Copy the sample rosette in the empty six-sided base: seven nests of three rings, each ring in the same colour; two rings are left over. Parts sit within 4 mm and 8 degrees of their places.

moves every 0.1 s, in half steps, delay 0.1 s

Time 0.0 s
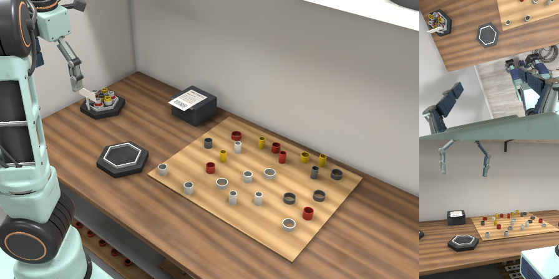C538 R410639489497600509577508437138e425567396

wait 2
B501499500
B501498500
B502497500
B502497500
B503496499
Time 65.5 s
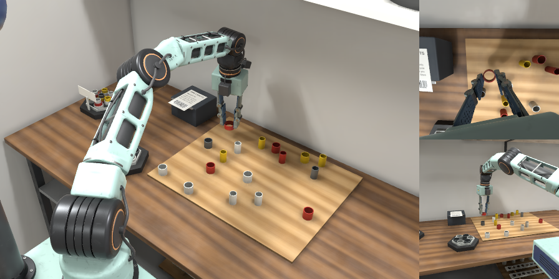C538 R513705545504599509592499461032e458622469

R405484469497492500500
R402492466497492500500
R402496466499492501500
R402498466499490501500
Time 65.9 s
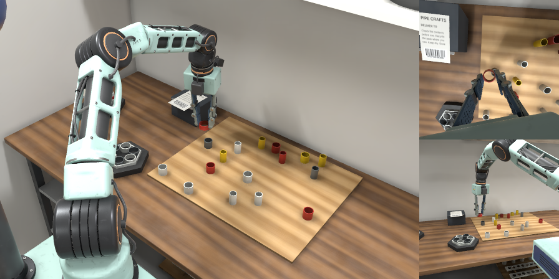C538 R492703538504599509594499467032e440609463

R402500466497490500500e433464465
R403500467497492500500e435470464
R402500466499492501500e440470461
R406498467500490500500
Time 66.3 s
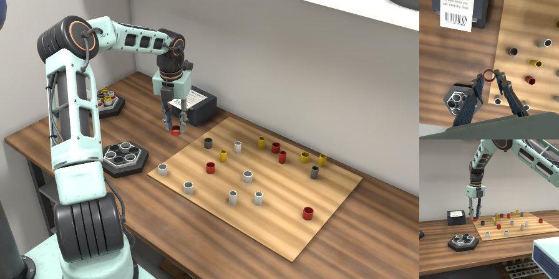C538 R471703531503600509596499473032e426601454

R403500467500490500500
R403502467497492500500
R403506467497492500500
R408510469499494501500e454488464
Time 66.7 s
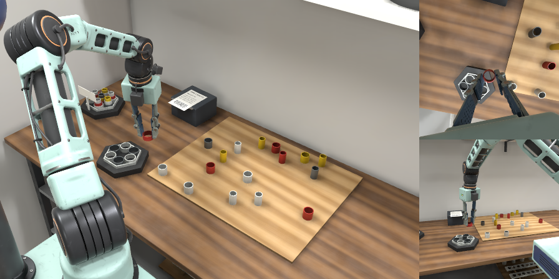C538 R449703524503600509598499480032e416595445

R422514471499496501500
R438520478499496501500
R463524486500496500500
R482524493
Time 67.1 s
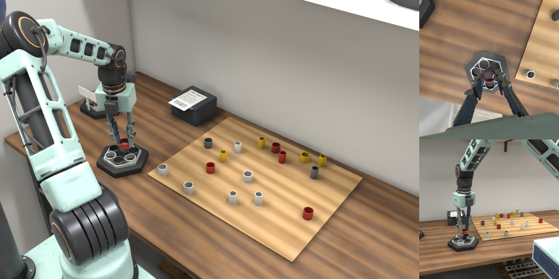C538 R436707519502600509599499483032e409594440

R493516499
hold
hold
hold
R500502500
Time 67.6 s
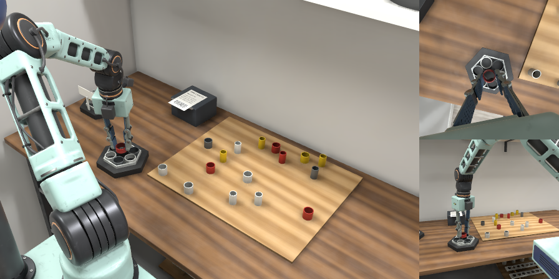C538 R435710519502600509599499483032e409595441

R500506500
R500510500
R500510500
R500510500
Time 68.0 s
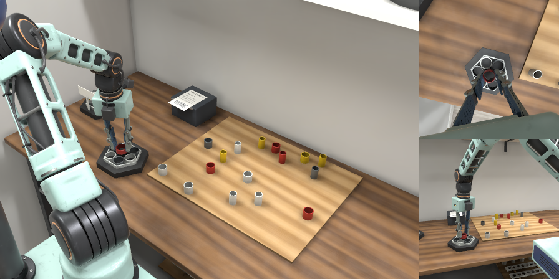C538 R435711519502600509599499483032e409596442

R500510500
R500512500
R500510500
R500506500
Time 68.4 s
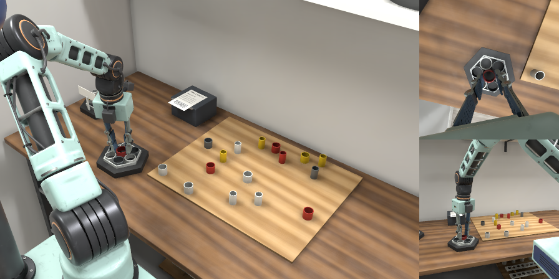C538 R435714519502600509599499483032e409597443

hold
hold
hold
R500500500500500500510
hold
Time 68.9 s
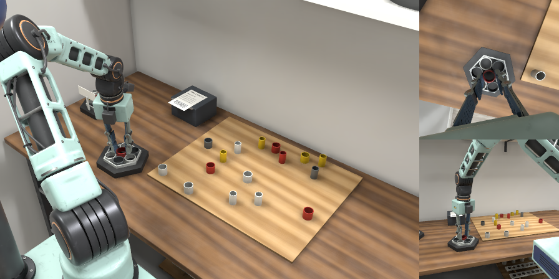C538 R435714519502600509599499483032e409597443

hold
hold
hold
hold
R508480497500498500496
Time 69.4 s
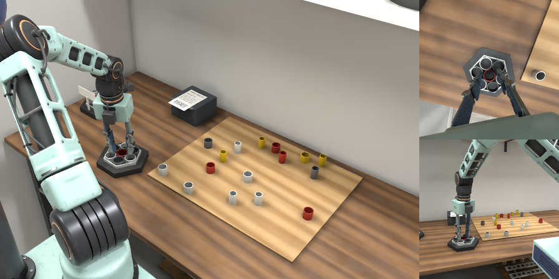C538 R435714519502600509599499483043e409597443

R523460494500496500500
R555462489499490501500e530478495
R588476485496482501500
R607488482494478500500
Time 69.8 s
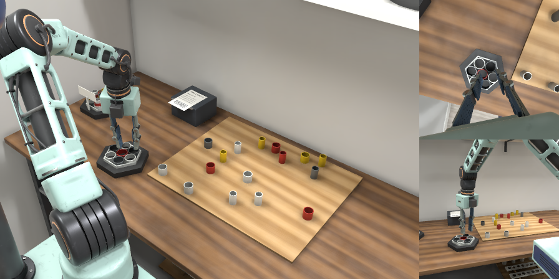C538 R446707517501600508600499491038e415592442

R611494480494476500500
R610498479496474499500
R611498480496474499500e558500521
R609500480496474499500e555506523
